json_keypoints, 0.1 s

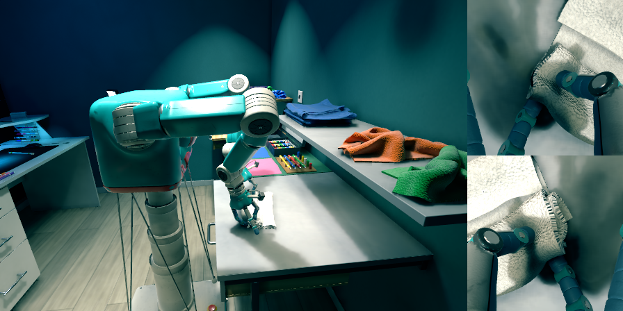R 345 -134 771, 29 -1 -96, -93 -24 -28, 20, tips 0 -22 124, 94 0 111, 0 12 125, -96 0 108. L 367 76 771, 28 -2 -96, 90 -34 27, 20, tips 0 22 124, 94 0 110, 0 -11 125, -96 0 109. Base. Camera 267 -899 1298, 4 94 -33, 100 -5 -3
{"right": {"points": [311.1, -133.5, 886.0, 363.9, -129.7, 776.5, 326.8, -139.2, 765.6], "thumb": [0.0, -21.6, 123.9], "index": [93.8, 0.0, 110.7], "middle": [0.0, 11.6, 124.8], "ring": [-96.1, 0.0, 108.5]}, "left": {"points": [332.9, 78.3, 885.9, 384.9, 68.9, 776.3, 348.7, 82.4, 765.4], "thumb": [0.0, 22.4, 123.8], "index": [94.1, 0.0, 110.5], "middle": [0.0, -11.2, 124.6], "ring": [-96.0, 0.0, 108.8]}, "base": [0.0, 0.0, 0.000]}

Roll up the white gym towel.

{"right": {"points": [312.2, -134.0, 884.9, 357.3, -132.3, 773.1, 335.1, -138.0, 766.6], "thumb": [0.0, -19.2, 122.9], "index": [96.4, 0.0, 108.2], "middle": [0.0, 3.1, 123.2], "ring": [-95.8, 0.0, 108.8]}, "left": {"points": [333.8, 78.0, 884.2, 376.5, 72.2, 771.8, 358.5, 79.0, 766.4], "thumb": [0.0, 8.3, 117.3], "index": [94.5, 0.0, 109.5], "middle": [0.0, 7.4, 112.2], "ring": [-95.2, 0.0, 109.8]}, "base": [0.2, 0.0, 0.000]}
